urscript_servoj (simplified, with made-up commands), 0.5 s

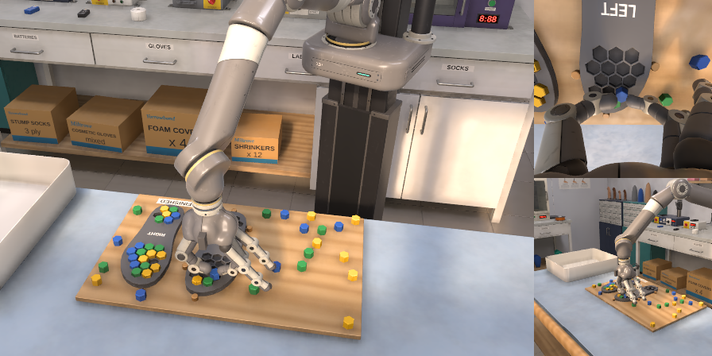R joints 2 66 4 72 -15 51 -125, 716 11 45, -2 4 -100, -38 92 5, 12, tips 0 -21 158, 30 115 164, 0 15 160, -30 115 165. Torso joints 881. Base. Camera 1385 535 862, -71 -42 -56, -52 86 1
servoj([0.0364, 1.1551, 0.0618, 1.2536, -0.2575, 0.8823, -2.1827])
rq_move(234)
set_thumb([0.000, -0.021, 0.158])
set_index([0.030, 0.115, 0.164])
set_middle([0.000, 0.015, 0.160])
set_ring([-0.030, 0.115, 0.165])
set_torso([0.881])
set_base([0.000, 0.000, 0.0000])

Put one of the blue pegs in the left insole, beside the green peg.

servoj([0.0361, 1.1621, 0.0623, 1.2501, -0.2568, 0.8772, -2.1804])
rq_move(255)
set_thumb([0.000, -0.019, 0.157])
set_middle([0.000, 0.012, 0.159])
set_ring([-0.030, 0.120, 0.161])
set_base([0.000, 0.000, -0.0001])
